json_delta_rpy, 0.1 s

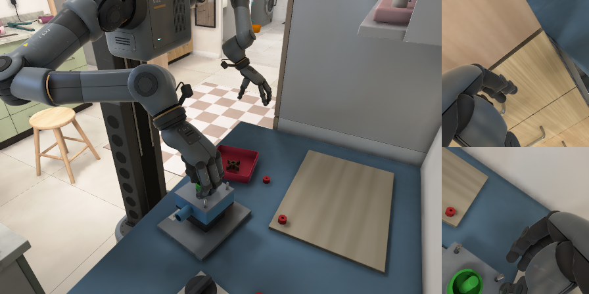R 482 -443 168, -1 1 -100, 98 -22 -1, 25, tips 17 26 123, 25 68 124, 6 68 124, -14 68 121. L 344 236 46, 1 0 -100, -100 0 -1, 96, tips 17 13 122, 29 -106 123, 6 -107 125, -18 -107 121. Camera 727 -861 580, -36 75 -56, 90 44 1

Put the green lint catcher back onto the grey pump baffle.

{"right": {"position": {"x": 9.6, "y": -17.1, "z": -7.3}, "rotation": {"roll": 0.3, "pitch": 0.2, "yaw": 0.5}, "grip": 0.27, "thumb": {"thumb_x": 0.0, "thumb_y": -0.9, "thumb_z": 0.0}}}
